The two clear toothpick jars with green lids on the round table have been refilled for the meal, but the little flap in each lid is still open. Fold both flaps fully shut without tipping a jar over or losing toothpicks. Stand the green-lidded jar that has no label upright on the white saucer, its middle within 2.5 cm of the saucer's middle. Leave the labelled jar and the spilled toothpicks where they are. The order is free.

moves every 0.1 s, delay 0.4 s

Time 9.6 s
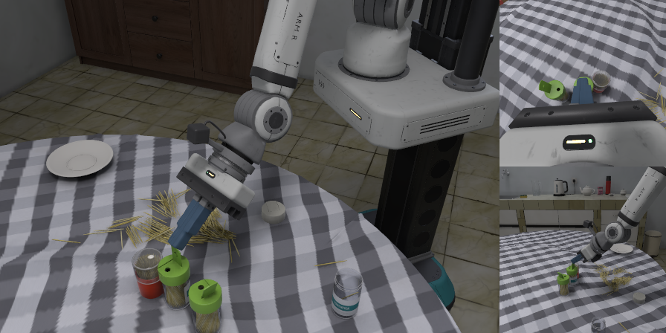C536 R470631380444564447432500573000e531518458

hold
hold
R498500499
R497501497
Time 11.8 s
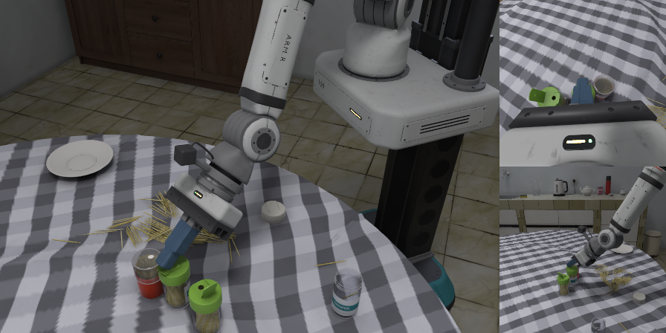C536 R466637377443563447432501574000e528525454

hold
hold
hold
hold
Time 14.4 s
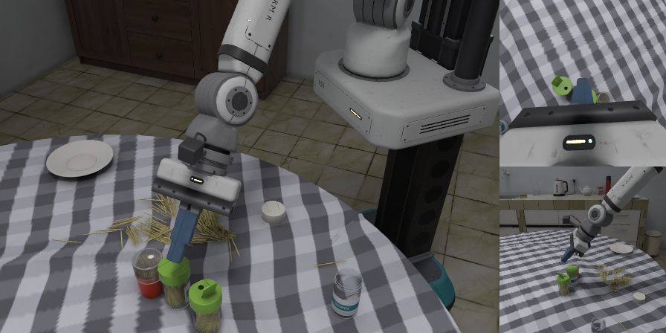C536 R473627370471580447404477517000e528519459

R504497502504485501500
R501498501502493500500
hold
hold
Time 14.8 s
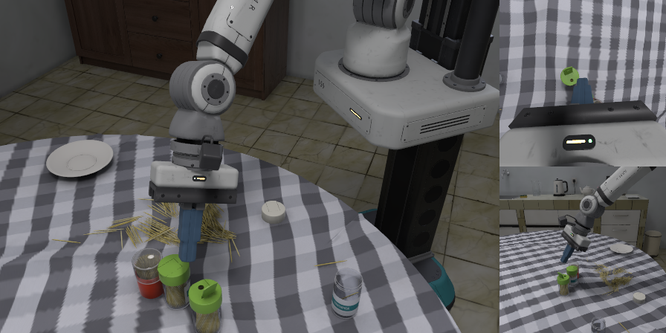C536 R477625369492588454411473464000e526520459

R501500500
hold
hold
R507500492500498501500
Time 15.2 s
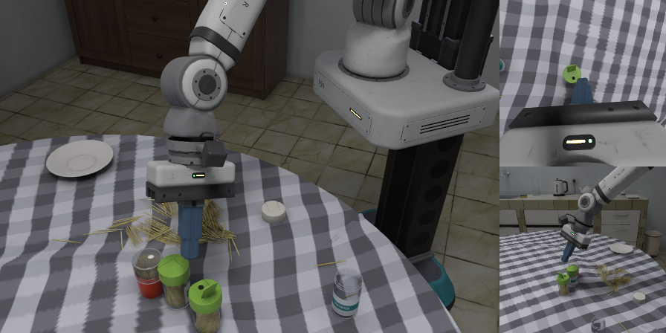C536 R478625370495589455413474458000e525521459

R515500483499496501500
R521501475499495501500
R522503474499495501500
R518511480500496500500
R511518488501498499500
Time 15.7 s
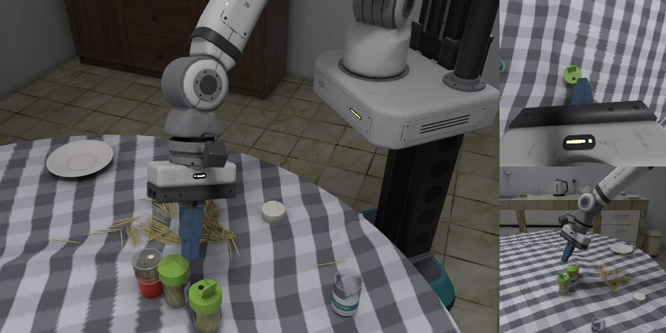C536 R479625369495589455414473457000e526521458

R503519497
R499514502501500499500
R498507505
R497503505501501500500
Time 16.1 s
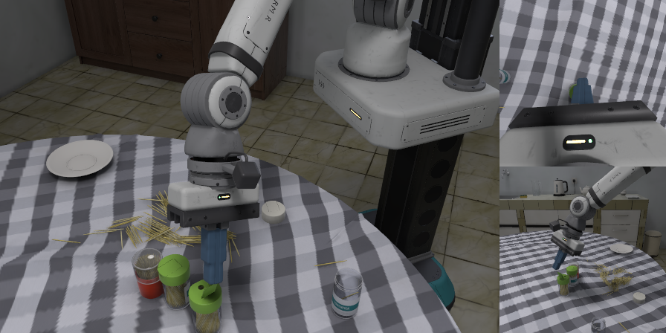C536 R487627359497589454417472451000e529525453

R497500504
R498499503
R499499502
R499499502
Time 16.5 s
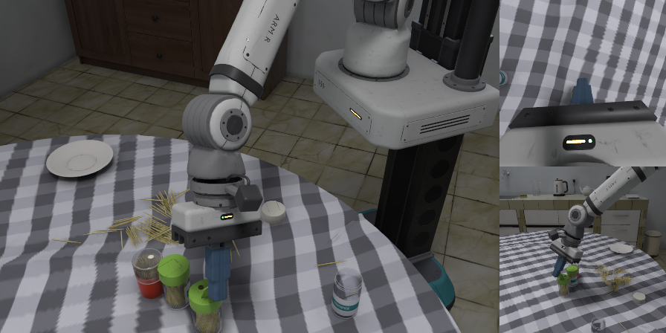C536 R488633359499589455417474451000e528528451

hold
R499499502
R499499502500501499500
hold
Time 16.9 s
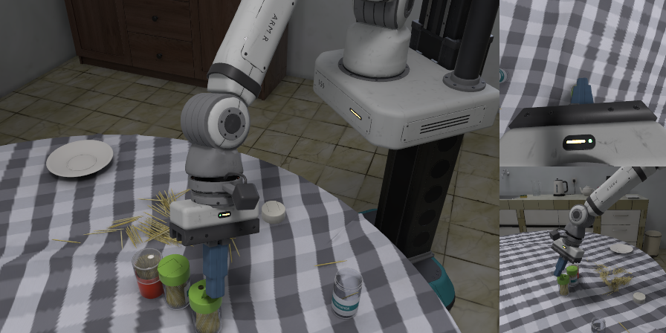C536 R487633360498590456417474451000e527528451

R499499501
R499499501
R499499502
R499499502
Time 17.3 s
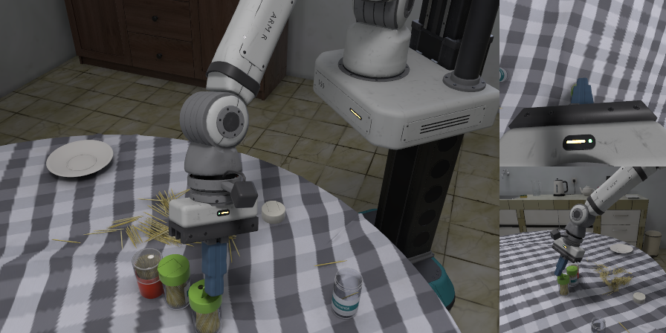C536 R486633361498590456416474452000e527527452

R498499502
R498500502
R498500503500501500500
R498500503
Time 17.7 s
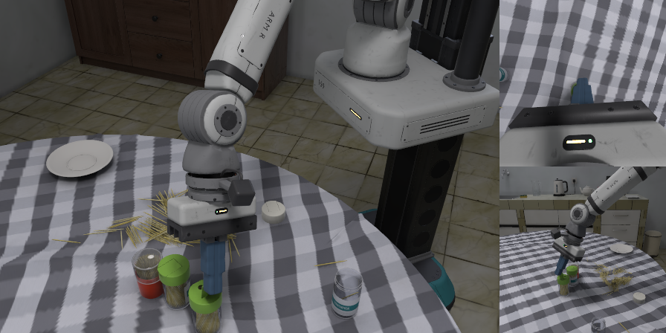C536 R486633361498590456416475452000e527527452

R498500503501501500500
R498500503
R499500502
hold
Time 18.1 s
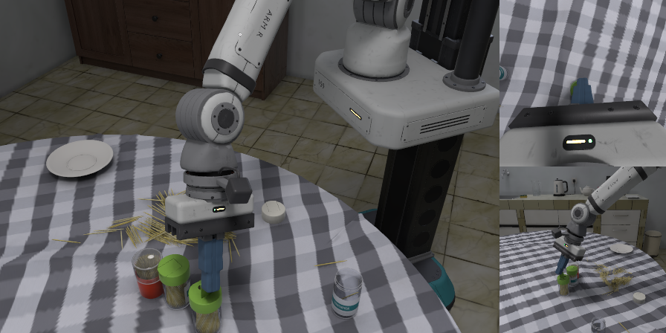C536 R485633362498590456416475452000e527527452

hold
hold
R500501501
R499502503
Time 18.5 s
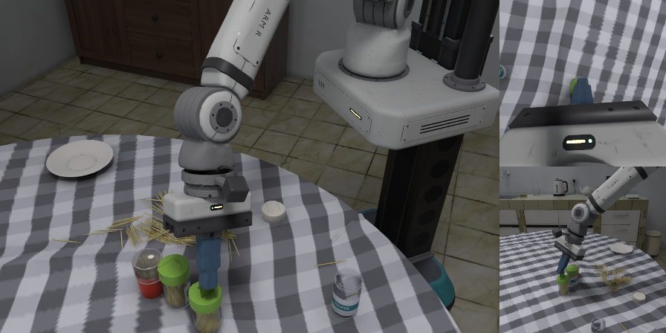C536 R484633363498590457415475453000e526527453

R497503504500501500500
R497502504
R497502504500501499500
R496502504
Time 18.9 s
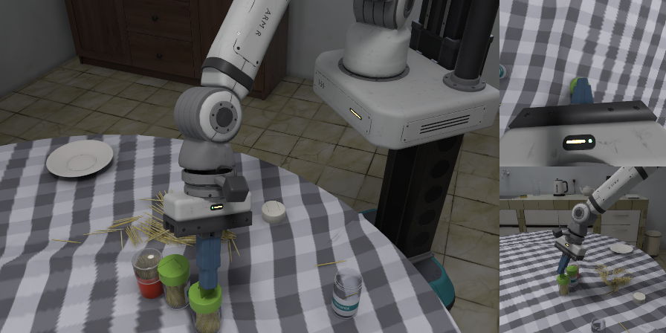C536 R484633364498590457415475453000e526527453

R495503503501501500500
R495503502
R496503502
R497503502500501500500
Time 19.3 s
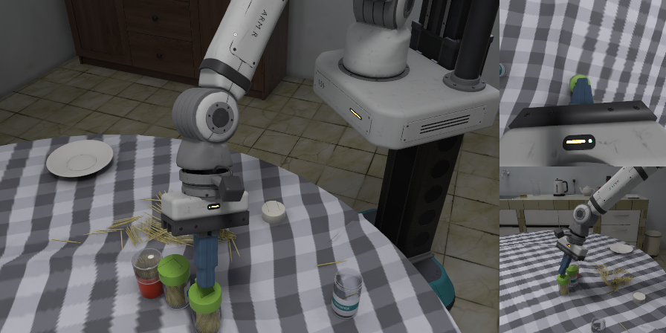C536 R483634365498590457415476454000e525527453

R498504502500501499500
R498505502
R498505502
R500504501501500500500
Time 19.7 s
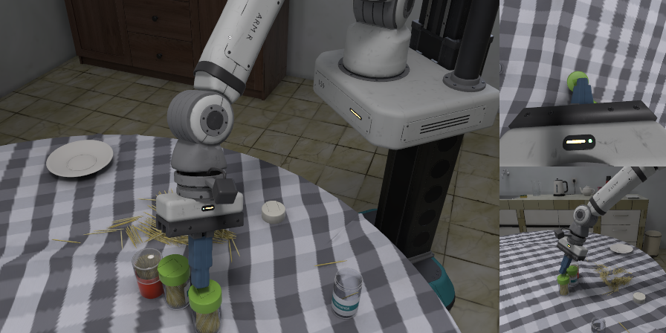C536 R481636366497590457414476455000e524528453

R501504500
R501503500
R500503500
R500503500
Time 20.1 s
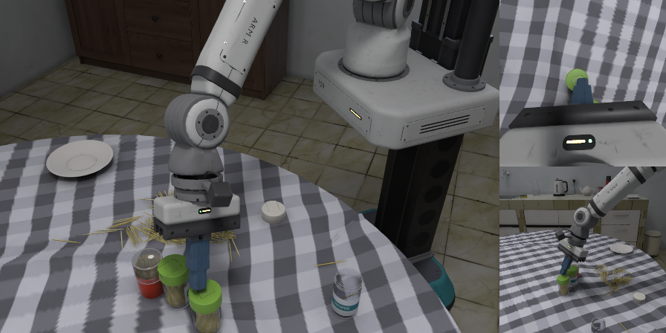C536 R480637367498591458414477455000e523529453

R500504500
R500500500
hold
hold
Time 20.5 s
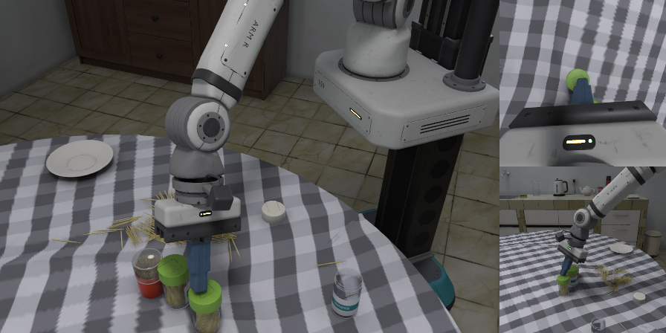C536 R480638367498591458414477455000e523529453

hold
hold
hold
R500491499499502500540
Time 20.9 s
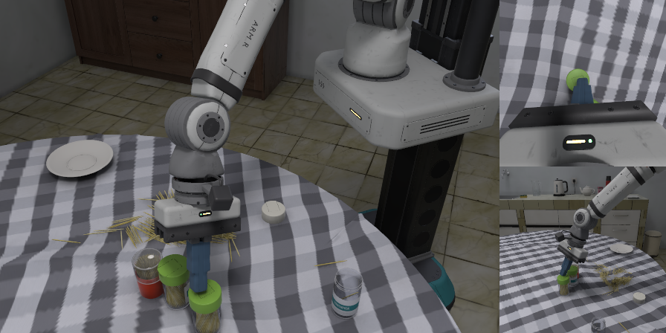C536 R480638367498591458414477455000e523529453

R500481499497506498540
R501476498496513495540
R502480499496519492540
R504492502497521489540
R505502505499521488540
R504509505500519489540
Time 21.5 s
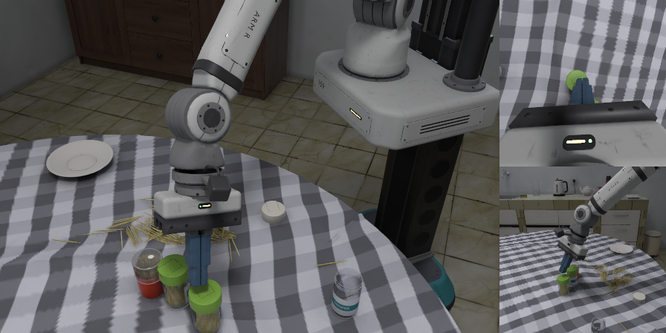C536 R480634367497590456411478461005e524527454

R503512504501515491534
R502508503500509495500
hold
hold
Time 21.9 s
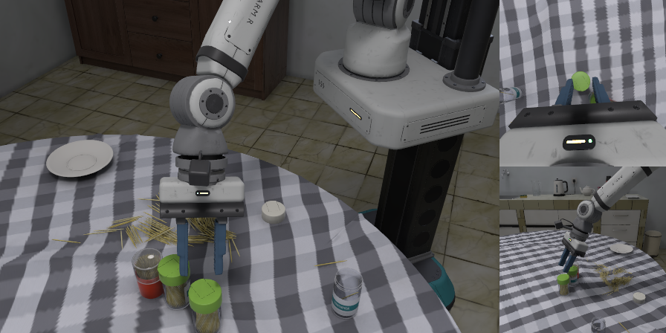C536 R482631368497589454401492490041e525524456

hold
R500508497501499499500
R500515496502499499500
R500519495502499499500
